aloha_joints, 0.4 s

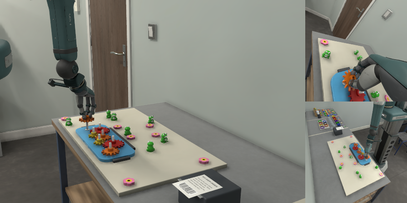R joints -44 61 117 -34 0, 393 345 90, -1 0 -100, 72 69 -1, 11, tips 15 34 124, 24 60 125, 6 59 125. Torso joints 857. Base. Camera 212 -945 503, 32 91 -27, 94 -34 0
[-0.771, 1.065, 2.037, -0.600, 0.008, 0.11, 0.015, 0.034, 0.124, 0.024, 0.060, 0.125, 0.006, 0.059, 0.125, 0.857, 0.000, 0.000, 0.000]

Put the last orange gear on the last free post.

[-0.770, 1.126, 1.997, -0.623, 0.024, 0.00, 0.016, 0.045, 0.121, 0.023, 0.055, 0.124, 0.006, 0.053, 0.123, 0.857, 0.000, 0.000, 0.000]
